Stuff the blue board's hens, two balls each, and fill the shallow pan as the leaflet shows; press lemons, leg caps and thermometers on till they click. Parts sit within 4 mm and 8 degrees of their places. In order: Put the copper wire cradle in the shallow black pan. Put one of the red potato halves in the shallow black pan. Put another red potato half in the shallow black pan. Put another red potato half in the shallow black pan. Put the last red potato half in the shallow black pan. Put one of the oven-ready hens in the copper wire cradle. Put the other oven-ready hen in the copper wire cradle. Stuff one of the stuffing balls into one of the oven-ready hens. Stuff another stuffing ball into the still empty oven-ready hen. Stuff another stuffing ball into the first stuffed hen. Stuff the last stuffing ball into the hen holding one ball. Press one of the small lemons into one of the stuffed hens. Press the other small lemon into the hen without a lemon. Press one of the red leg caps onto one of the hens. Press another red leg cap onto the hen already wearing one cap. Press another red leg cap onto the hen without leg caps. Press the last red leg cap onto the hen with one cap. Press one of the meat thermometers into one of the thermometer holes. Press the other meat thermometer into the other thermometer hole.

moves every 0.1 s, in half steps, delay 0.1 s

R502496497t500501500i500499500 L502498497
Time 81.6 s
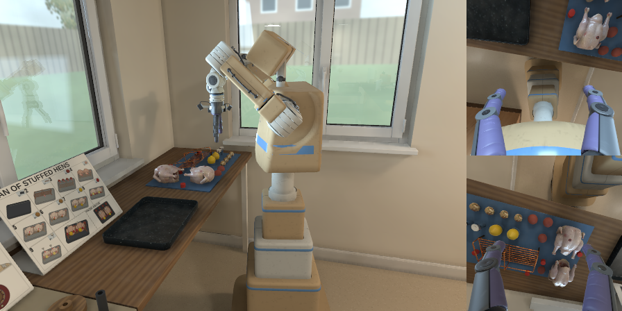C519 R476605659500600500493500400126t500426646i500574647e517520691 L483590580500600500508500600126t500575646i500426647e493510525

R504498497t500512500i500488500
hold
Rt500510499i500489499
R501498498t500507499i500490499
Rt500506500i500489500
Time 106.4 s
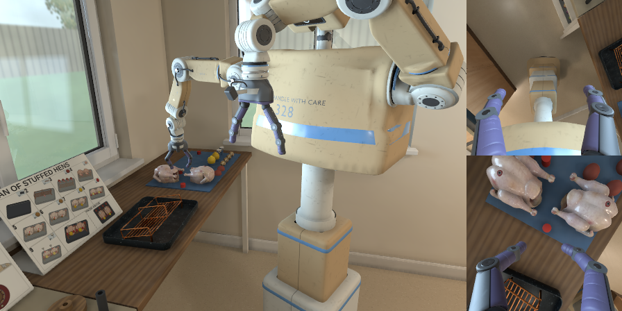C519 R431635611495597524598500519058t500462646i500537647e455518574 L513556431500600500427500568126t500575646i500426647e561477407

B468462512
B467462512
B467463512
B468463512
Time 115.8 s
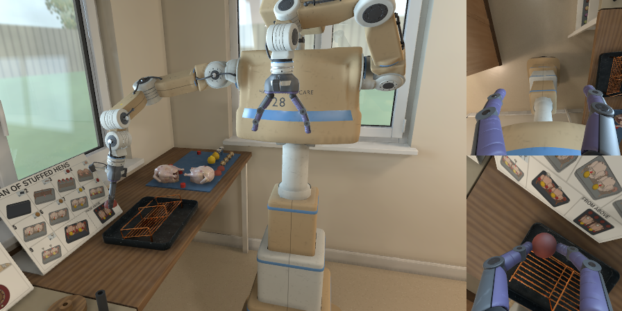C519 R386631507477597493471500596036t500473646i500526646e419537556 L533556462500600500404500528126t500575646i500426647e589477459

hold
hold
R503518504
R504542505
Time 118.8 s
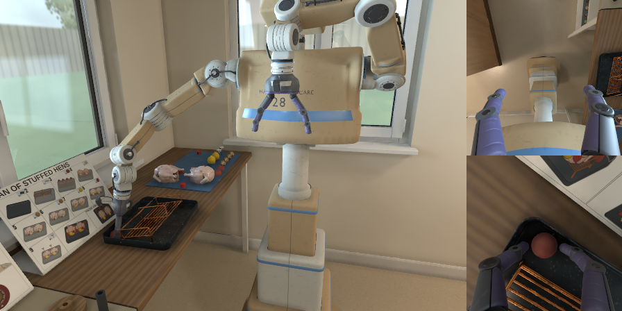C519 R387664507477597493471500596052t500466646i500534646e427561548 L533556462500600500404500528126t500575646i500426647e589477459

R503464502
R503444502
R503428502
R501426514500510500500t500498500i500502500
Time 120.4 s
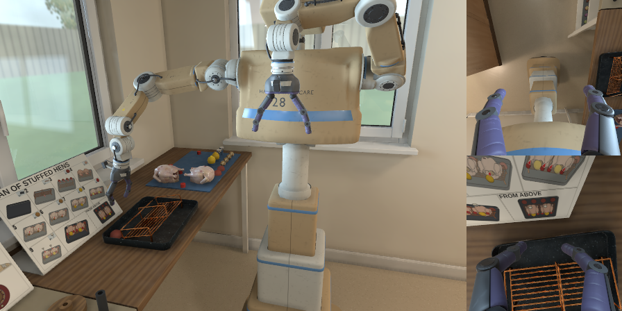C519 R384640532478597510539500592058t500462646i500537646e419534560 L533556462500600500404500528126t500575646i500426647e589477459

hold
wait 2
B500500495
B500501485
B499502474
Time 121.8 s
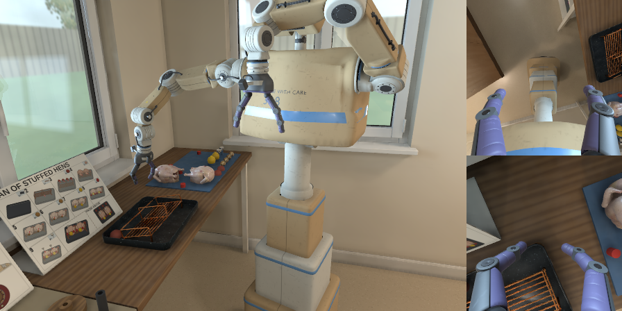C519 R398640590482597517568500574058t500462646i500537646e443534608 L515556474500600500419500559126t500575646i500426647e565477453

B498504421
B498503424
B498503425
B499504428
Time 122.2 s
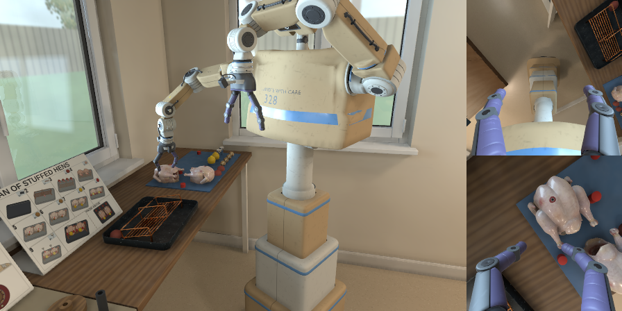C519 R419640627487597520583500555058t500462646i500537646e467534633 L506556486500600500435500576126t500575646i500426647e548477454

B499504434
B498503441
B498502450
B499502458
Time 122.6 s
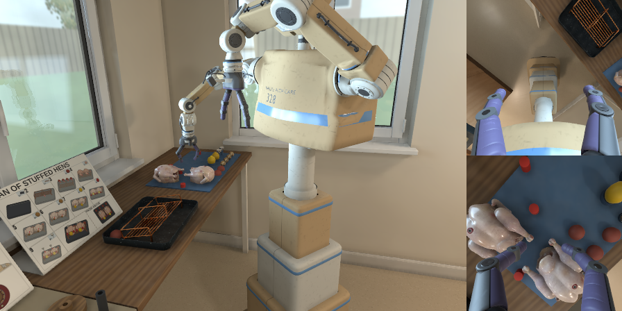C519 R442640652491597523592500538058t500462646i500537646e489534648 L500556497500600500451500587126t500575646i500426647e537477457

B500502467
B500501478
B499501489
hold
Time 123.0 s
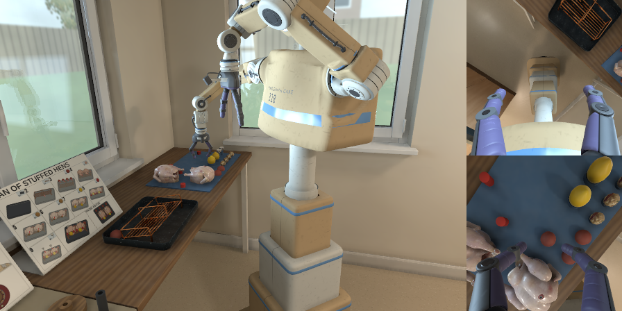C519 R454640662493597523595500530058t500462646i500537646e499534653 L498556502500600500459500591126t500575646i500426647e532477459

hold
hold
hold
R505514498
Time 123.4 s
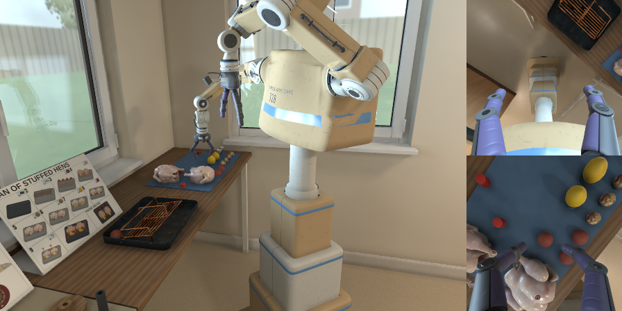C519 R455640662493597523595500530058t500462646i500537646e499534653 L498556503500600500460500591126t500575646i500426647e532477459

R505536498
R507554499
R509566496
R507564495
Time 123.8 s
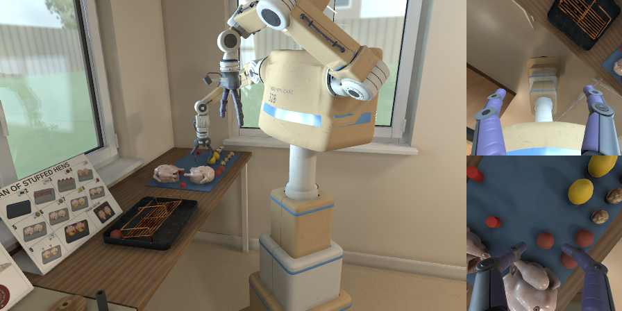C519 R455650662493597523595500530058t500462646i500537646e501547651 L498556503500600500460500591126t500575646i500426647e532477459

R506552497
R504540497501502503500
R503526499
R503510499
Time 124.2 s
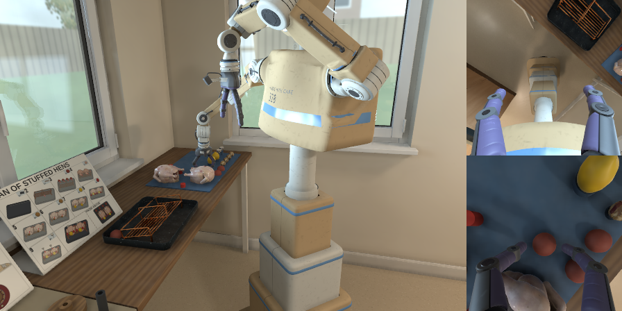C519 R456661661493597523596500529058t500462646i500537646e501555647 L498556502500600500459500591126t500575646i500426647e532477459

hold
R504496500
Rt500506500i500494500
R503496499t500512500i500488500
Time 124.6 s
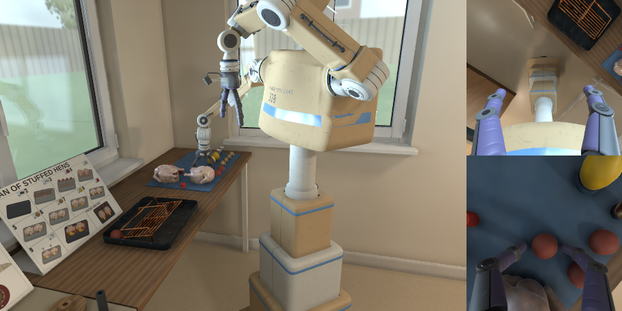C519 R456662661493597523596500529058t500462646i500537646e501556646 L498556502500600500459500591126t500575646i500426647e532477459

Rt500512500i500488500
Rt500501500i500498500
Rt500505498i500492498
Rt500510497i500485496
Rt500514496i500480494
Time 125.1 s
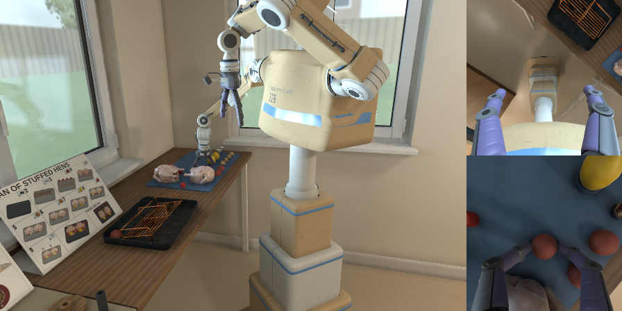C519 R456662662493597523596500529038t500473645i500527646e501556646 L498556502500600500459500591126t500575646i500426647e532477459

Rt500512497
Rt500513496i500481494
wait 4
R505496498
hold
R504496500
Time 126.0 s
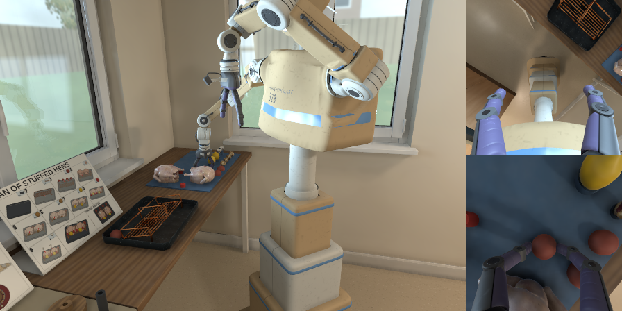C519 R456663662493597523596500529037t500473645i500526646e501556646 L498556502500600500459500591126t500575646i500426647e532477459

hold
hold
R504472497
R504448497500498500500
R499428493500494500500
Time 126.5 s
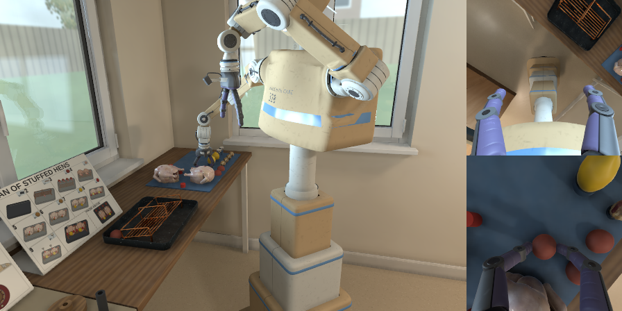C519 R456658661492597524596500530037t500473645i500526646e502551649 L498556503500600500460500591126t500575646i500426647e532477459

R491418483498488499500
R474430460498470499500
R460450441500454500500
R462464445500458500500
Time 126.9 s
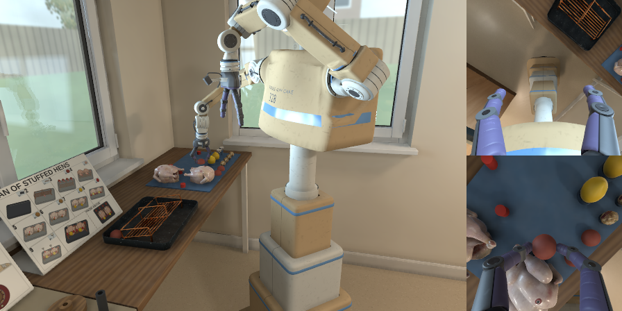C519 R450644654488597521587500549037t500473645i500526646e499540652 L498556502500600500459500591126t500575646i500426647e532477459

R474476460500470500500
R488488480500484500500
R499494493
hold
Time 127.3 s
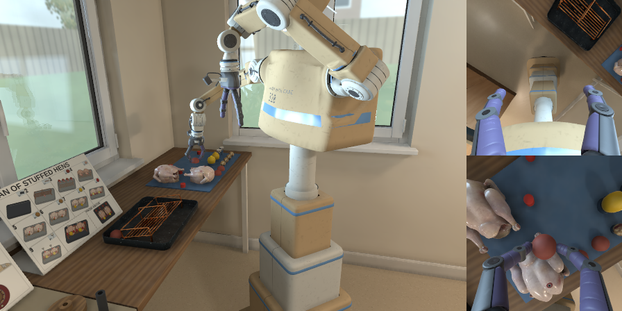C519 R446641648485597519579500561037t500473645i500526646e498541651 L498556503500600500460500591126t500575646i500426647e532477459

hold
hold
B501501506
B503502517
B505503529
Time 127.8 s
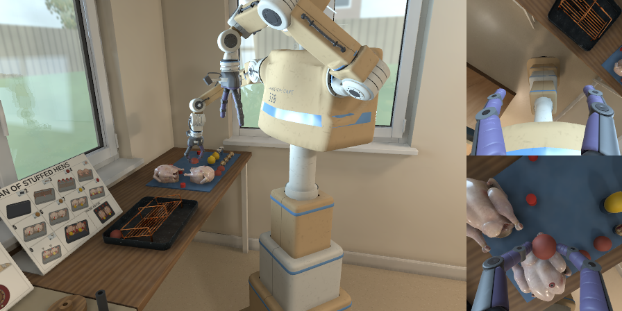C519 R444641646485597519578500562037t500473645i500526646e497541650 L499556501500600499458500591126t500575646i500426647e533477458

B507505541
B509506552
B511507561
B512508567
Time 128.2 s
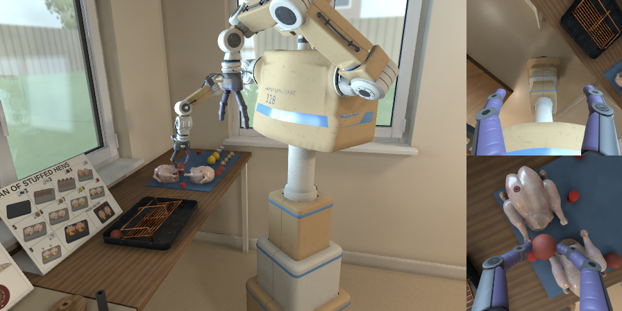C519 R424641621482597516568500574037t500473645i500526646e475541633 L501556486500600500444500583126t500575646i500426647e542477449

B512509572
B512510574
B513510577
R504494500500500500500 B513509574
